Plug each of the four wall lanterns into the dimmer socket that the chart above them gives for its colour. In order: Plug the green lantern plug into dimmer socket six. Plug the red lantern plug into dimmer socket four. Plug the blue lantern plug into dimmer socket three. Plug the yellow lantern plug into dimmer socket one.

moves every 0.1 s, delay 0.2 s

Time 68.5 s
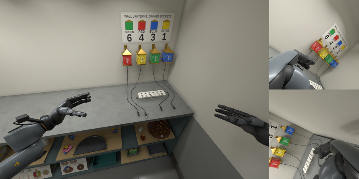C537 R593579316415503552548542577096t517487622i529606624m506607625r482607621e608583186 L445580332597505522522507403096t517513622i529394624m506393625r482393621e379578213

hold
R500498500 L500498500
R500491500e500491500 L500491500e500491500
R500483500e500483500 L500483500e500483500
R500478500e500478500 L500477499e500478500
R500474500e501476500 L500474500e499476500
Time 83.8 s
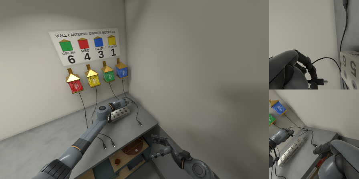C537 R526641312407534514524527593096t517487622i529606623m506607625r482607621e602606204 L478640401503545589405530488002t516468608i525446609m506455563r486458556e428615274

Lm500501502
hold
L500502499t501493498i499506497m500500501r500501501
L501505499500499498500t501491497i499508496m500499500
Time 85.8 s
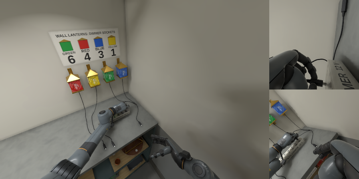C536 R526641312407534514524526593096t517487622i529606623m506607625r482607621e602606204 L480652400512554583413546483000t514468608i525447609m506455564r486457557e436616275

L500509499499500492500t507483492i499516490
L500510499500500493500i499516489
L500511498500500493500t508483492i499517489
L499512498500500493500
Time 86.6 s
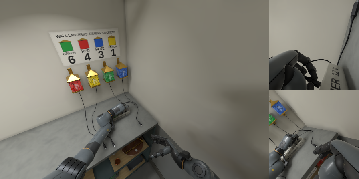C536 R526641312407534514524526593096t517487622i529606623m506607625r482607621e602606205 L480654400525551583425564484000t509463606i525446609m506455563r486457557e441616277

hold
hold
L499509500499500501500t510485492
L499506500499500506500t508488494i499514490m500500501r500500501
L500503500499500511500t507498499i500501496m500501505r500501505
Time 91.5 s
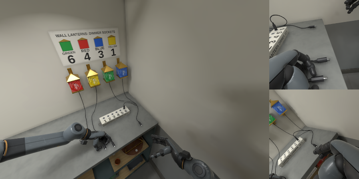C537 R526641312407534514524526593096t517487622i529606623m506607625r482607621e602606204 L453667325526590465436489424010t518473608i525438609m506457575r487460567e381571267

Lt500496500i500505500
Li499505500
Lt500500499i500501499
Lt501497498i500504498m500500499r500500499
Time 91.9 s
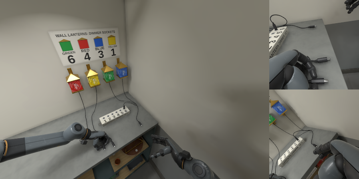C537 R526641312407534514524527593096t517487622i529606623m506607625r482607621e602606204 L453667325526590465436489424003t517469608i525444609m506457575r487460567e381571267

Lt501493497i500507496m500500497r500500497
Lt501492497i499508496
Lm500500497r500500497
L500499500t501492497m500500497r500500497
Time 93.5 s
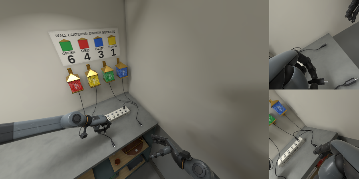C537 R526641312407534514524526593096t517487622i529606623m506607625r482607621e602606204 L456642341512599505427512433002t517469608i525446609m506455566r487459559e379556267

L506496528517505505500
L506497528517505505500
L505498528517505505500t501495498i500505497
L505498528517505505500m500500499
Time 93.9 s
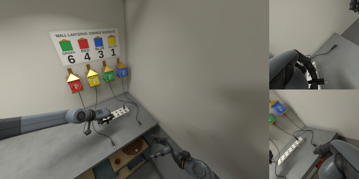C537 R526641312407534514524526593096t517487622i529606623m506607625r482607621e602606204 L458638354506595529420522444002t517469608i525446609m506455565r487458558e381557271

L506499528517506505500t501494498r500500499
L507498528518506505500i500505497
L506499527517505505500t501493497i500506496m500500499
L506499528517505505500i500507496
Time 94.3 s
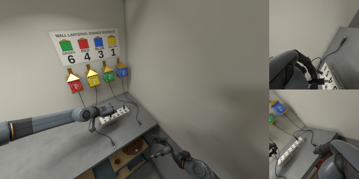C537 R526641312407534514524527593096t517487622i529606623m506607625r482607621e602606204 L461636368502585553414529457002t517469608i525446609m506455565r487458558e384568274

L506500527517505505500t501492497
L505503525518505505500
L504507522518505505500r500499499
L502512517517505505500
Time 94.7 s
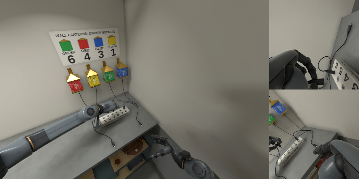C537 R526641312407534514524527593096t517487622i529606623m506607625r482607621e602606204 L463635381501569572409531472001t516468608i525446609m506455564r487458557e392592270

L502512512514504504500
L502511507511503503500
L501506504507501502500t502494498i500506497
hold
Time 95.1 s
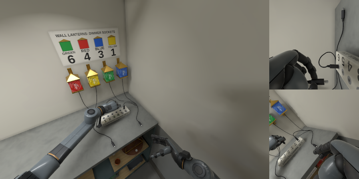C537 R526641312407534514524527593096t517487622i529606623m506607625r482607621e602606204 L464638389503552585406531484001t516468608i525446609m506455564r486457556e412613264

Lt501497499i500503498r500501501
Lm500500501r500501502
Lt501496498i500504497m500500502
L501503499500500499500t501493497i499507496
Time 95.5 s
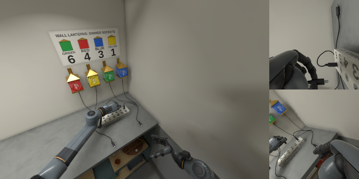C537 R526641312407534514524527593096t517487622i529606623m506607625r482607621e602606204 L464640391503545589405530488001t516468608i525446609m506455564r486457556e417617263

L501507499500500498500t502492497m500499500
L501511499500500497500t502491497i500508496m500500499r500500499
L501513498500500496500
L501514498500500496500m500500499
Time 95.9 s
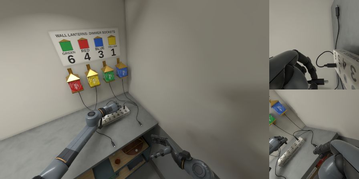C537 R526641312407534514524527593096t517487622i529606623m506607625r482607621e602606204 L464641390503545589406531488001t516468608i525446609m506455565r487458558e419618262

L501512499501500497500
L501509500
L500507500500500499500
L500506500
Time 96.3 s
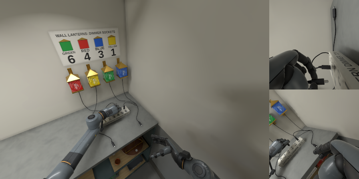C537 R526641312407534514524527593096t517487622i529606623m506607625r482607621e602606204 L464647390506544589408536488001t516468608i525446609m506455564r487458557e425620261

L500505500499500500500
L499504500497500498500
L499504500494500496500
L500504500493500495500
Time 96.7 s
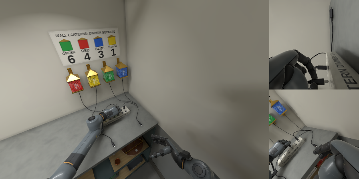C537 R526641312407534514524527593096t517487622i529606623m506607625r482607621e602606204 L464650390507545589408537488001t516468608i525446609m506455564r487458557e426621261

L500505499494500494500t503491496i499509494r500499499
L499506499494500493500t504489495i499511493
L499507499495501492500t504487494i499513492
L500508500497501493500t505485493i499514491
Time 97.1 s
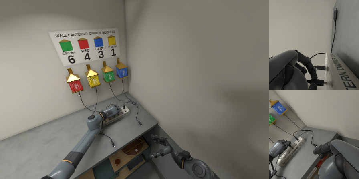C536 R526641312407534514524526593096t517487622i529606623m506607625r482607621e602606204 L464651390510551585411543485001t515468608i525446609m506455564r486458557e425620263

L500509499499500493500t506484492i499515490
L500510499499499493500t507482492i499517489
L500511499499500493500t507483492
L500511498499500493500
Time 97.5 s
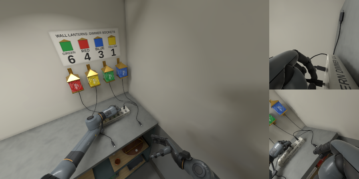C536 R526641312407534514524526593096t517487622i529606623m506607625r482607621e602606204 L464652390516553583415550484000t513467607i525446609m506455564r486457556e426620265

L499513498499499493500t509484492
L499513497499499493500
L499513497500500493500
L499511499t510484492i499518488
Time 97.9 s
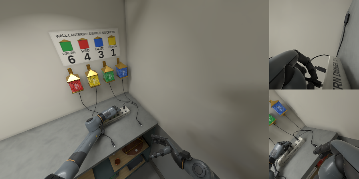C536 R526641312407534514524526593096t517487622i529606623m506607625r482607621e602606204 L464653390522551583421559484000t510464606i524447609m506455564r486457556e429620265

hold
L500510499498500500500
hold
hold
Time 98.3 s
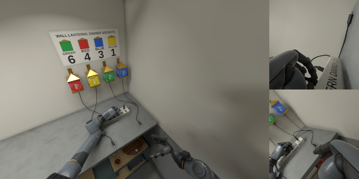C536 R526641312407534514524526593096t517487622i529606623m506607625r482607621e602606205 L464654390526548584426566485000t509463607i524447610m506455564r486457556e431620266

L500507499499500506500t509484492
L500503499499500511500t507491495i499510492m500501502r500501502
L500501499499499513500t506502500i501495498m500500506r500501505
L500498499499499513500t507512501i501484499m500502509r500503508
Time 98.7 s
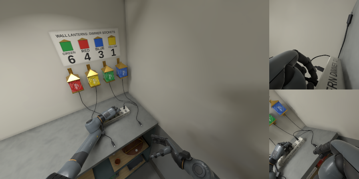C536 R526641312407534514524526593096t517487622i529606623m506607625r482607621e602606204 L464654390525550583424563485000t509463607i524447610m506455564r486457556e430620266

L500495499500500513500t506514502i501484499m500501509r500501506
L501493498500501511500t504513502i501485500m500500508r500501505
L500492494500500506500t502506500i500495500m500499504r500500503e490498494
L500492489500500502500m500499501
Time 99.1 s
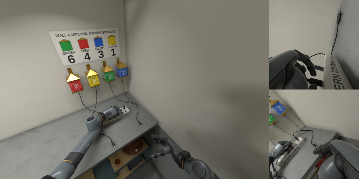C537 R526641312407534514524527593096t517487622i529606623m506607625r482607621e602606204 L464653389514555583413547483010t515472608i526435609m506457572r487459563e425619263

L500491483t501499499m500500499
L500489480499500500500
L504485481493499499500
L509481483486498498500
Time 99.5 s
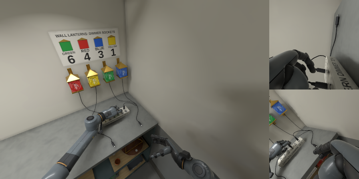C537 R526641312407534514524527593096t517487622i529606623m506607625r482607621e602606204 L464650385511556582411542483019t517478608i526429609m506456576r487459566e419619259

L511480484483497497500
L512482485483497497500
L514486487483497497500
L516490490482497497500
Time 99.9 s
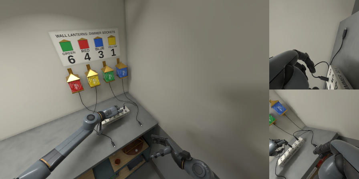C536 R526641312407534514524526593096t517487622i529606623m506607625r482607621e602606204 L468643376510568572412540473018t517478608i526430609m506456575r487459566e401607261

L518495494481496497500
L520500497481496497500e509446543
L523505498482496497500
L526508498482497497500
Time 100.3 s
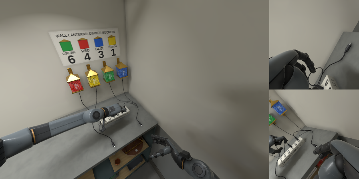C536 R526641312407534514524526593096t517487622i529606623m506607625r482607621e602606204 L475639371510584553416535460018t517478608i526430609m506456575r487459566e391576280

L527507499482497497500
L528508498482497497500
L528508499482497498500
L528509500482497498500
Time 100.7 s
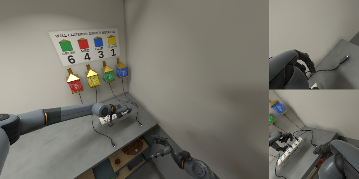C537 R526641312407534514524526593096t517487622i529606623m506607625r482607621e602606204 L486643369512595529419526447018t517478608i526430609m506456575r487459566e399568292

L528508500483496497500
L527508499483496497500
L527509499483497497500
L526510500484497497500
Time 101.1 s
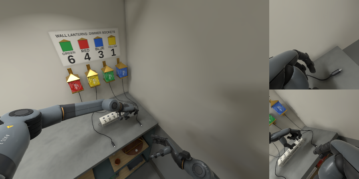C537 R526641312407534514524527593096t517487622i529606623m506607625r482607621e602606204 L498647368515599503423513438018t517478608i526430609m506456575r487459566e409572299

L522513500485497498500
L516516500486497498500
L509521500488497498500
L504524501490498499500
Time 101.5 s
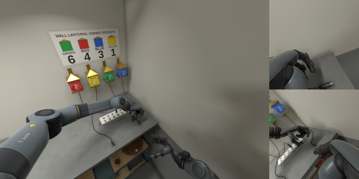C537 R526641312407534514524526593096t517487622i529606623m506607625r482607621e602606204 L509651367519596479426500433018t517478608i526430609m506456575r487459566e423577303

L501521501493499499500
L500516500495499499500
L500509500
hold
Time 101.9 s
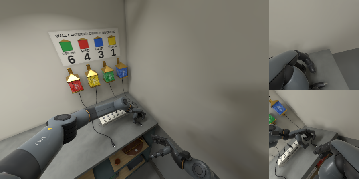C537 R526641312407534514524527593096t517487622i529606623m506607625r482607621e602606204 L512660367522591464428490432018t517478608i526430609m506456575r487459566e434585303

L499500500
hold
hold
hold
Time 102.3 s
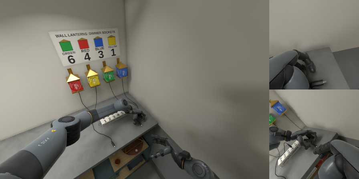C537 R526641312407534514524527593096t517487622i529606623m506607625r482607621e602606204 L512663367522590462428489431018t517478608i526430609m506456575r487459566e436586303

L499505500500497500500t500496500i500505500
L498511501499495500500
L499512501
L500509500500499500500t500498500i500505500
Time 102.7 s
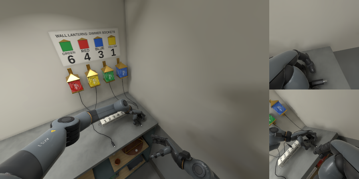C537 R526641312407534514524527593096t517487622i529606623m506607625r482607621e602606204 L512664367523590463430489430016t517476608i526432609m506456575r487459566e435587303

Lt500498500i500505500
L500502500
Lt500497500i500505500
Lt500497500i500505500
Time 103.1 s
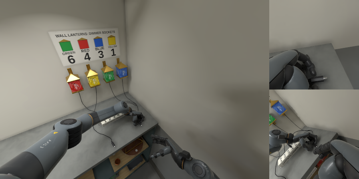C537 R526641312407534514524527593096t517487622i529606623m506607625r482607621e602606204 L512668367524590463431488428009t518473608i525438609m506456575r487459566e437589302

Lt500497500
Lt500497500i500505500
Lt500497500i500505500
Lt500501500i500501500
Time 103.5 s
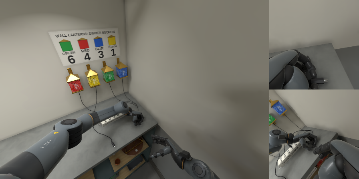C537 R526641312407534514524527593096t517487622i529606623m506607625r482607621e602606204 L512668367524590463431488428004t518470608i525443609m506456575r487459566e438589302

Lt500497498i500503498m500500499
Lt501493497i500506496m500500497r500500497
Lt501491497i500507496
Lm500500497
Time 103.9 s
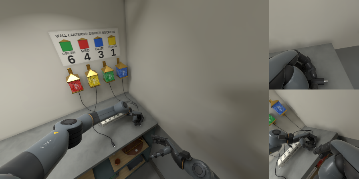C537 R526641312407534514524527593096t517487622i529606623m506607625r482607621e602606204 L512668367524590463431488428002t517469608i525445609m506456575r487459566e437589302

L500498500t501496499i500504499m500500497r500500497
L500493500502500501500i500503499m500500497
L499486500505501501500m500500497r500500497
L496478501509503502500m500500497r500499498
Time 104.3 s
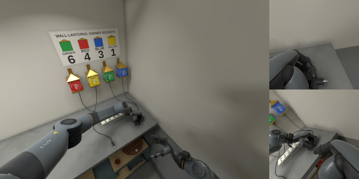C537 R526641312407534514524527593096t517487622i529606623m506607625r482607621e602606204 L512667367524590463431489428001t517468608i525445609m506456571r487459562e437589302

L491471502512504503500m500500497r500499498
L485466503515504504500i500504498
L481465504516504504500t501495498
L479467505517505504500t501494498i500505497m500499498r500499498
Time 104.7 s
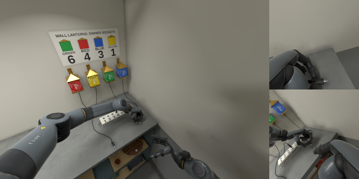C537 R526641312407534514524527593096t517487622i529606623m506607625r482607621e602606204 L509657368519595477429497430001t517468608i525445609m506456567r487458560e427582303

L478471504517505505500i500506497
L477475504516505505500t501493497m500499498r500499498
L475480505516505504500t501492497i499507496
L474487505516505504500t501493497i499506497m500500499
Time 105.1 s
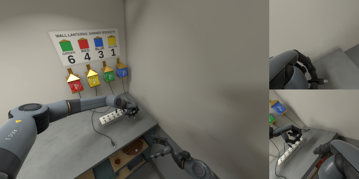C537 R526641312407534514524527593096t517487622i529606623m506607625r482607621e602606204 L499643371511599502424510436001t517468608i525445609m506455565r486457558e414568302

L473493504516504505500t501496498i500504498
L472496504517504505500i500503498m500500501r500501501
L472497504517505505500
L471498503516505505500m500501502r500501502
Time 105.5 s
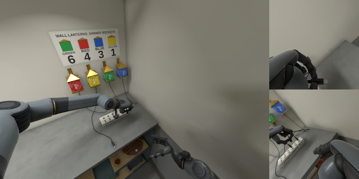C537 R526641312407534514524527593096t517487622i529606623m506607625r482607621e602606204 L487638374506596526419520445001t516468608i525445609m506455564r486457557e404561298

L471498503516505504500e482504482
L474499503516505504500e481517477
L477500503515504504500i500504498e481537469
L478500503514504504500t502495498i500505497e484555461
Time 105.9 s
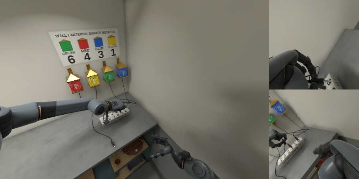C537 R526641312407534514524527593096t517487622i529606623m506607625r482607621e602606204 L475636376502587549414527457001t517468608i525445609m506456566r487458559e396560291

L476499504514504504500m500499499r500499499e492563456
L476500504515505504500t502494498i500506497m500499498r500499498e503566454
L476501505517505504500t501493497i499507497e515567455
L479504507518504504500
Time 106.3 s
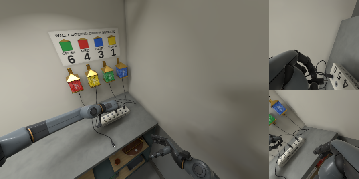C537 R526641312407534514524527593096t517487622i529606623m506607625r482607621e603605204 L465635379501574567410529469001t517468608i525445609m506456565r487458558e390581276

L486510509518504504500m500500499r500500499
L493513510516504503500t502492497
L499513509513503503500
L501510507510502502500t502493497
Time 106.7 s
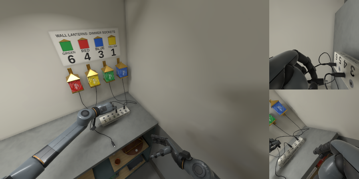C536 R526641312407534514524526593096t517487622i529606623m506607625r482607621e603606204 L457637383502555584406530483001t516468608i525446609m506455564r486457557e400607260

Li500505497
Lt502496498i500504498
Li500503498m500500501r500500501
Lm500500502r500501502
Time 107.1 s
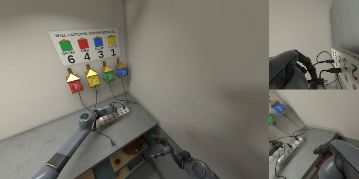C537 R526641312407534514524527593096t517487622i529606623m506607625r482607621e602605204 L456640385503545589405530488001t517468608i525446609m506455563r486457556e412617257

hold
L501502500t501493498i499506497
L501506500501500499500t501492497i499508496
L501510500501500497500m500500499r500499499
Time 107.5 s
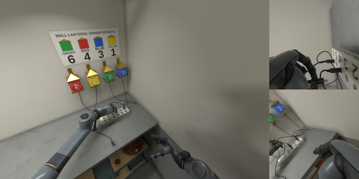C537 R526641312407534514524527593096t517487622i529606623m506607625r482607621e602605204 L456640385503545589405530488002t517468608i525445609m506455565r487458558e412617257

L502513500500500496500t502491496i499508495
L502514500m500500498r500499498
L501513500500500498500
L501511499500500498500
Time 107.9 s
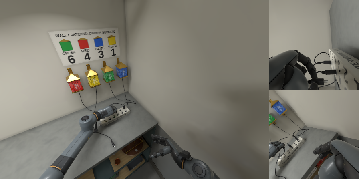C537 R526641312407534514524527593096t517487622i529606623m506607625r482607621e602606204 L457644385505544589406533488001t517468608i525446609m506455564r486457557e417619256

L500508499
L500506500
L500505500499500500500
L500504500497500498500
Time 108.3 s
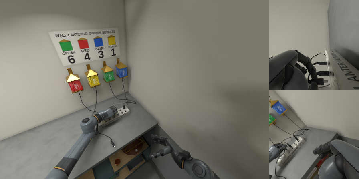C537 R526641312407534514524527593096t517487622i529606623m506607625r482607621e602605204 L457649385506544589407535489001t517468608i525446609m506455563r486457556e421621256

L499504500495500497500
L499504500494500495500
L499505500494500494500i499508495
L500506499494500493500t504489495i499510494
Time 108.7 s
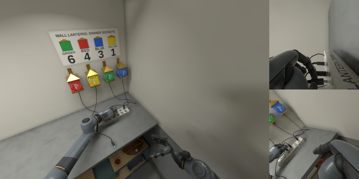C537 R526641312407534514524526593096t517487622i529606623m506607625r482607621e602606204 L457650385507548588408537487001t516468608i525446609m506455563r486457556e420620257

L500507499494500492500t505487494i499512493
L500508499496501492500t505486494i499513492
L501509499499500493500t506484492i499514490
L501510499500500493500t507483491i499516489
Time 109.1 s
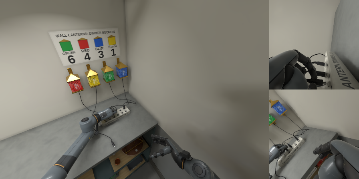C536 R526641312407534514524526593096t517487622i529606623m506607625r482607621e602606204 L457652386513554583413546484000t514467607i525446609m506455563r486457556e420619259

L500511498499500493500
L500512498499500493500t509484492
L500513497500500493500
L499513497499500493500
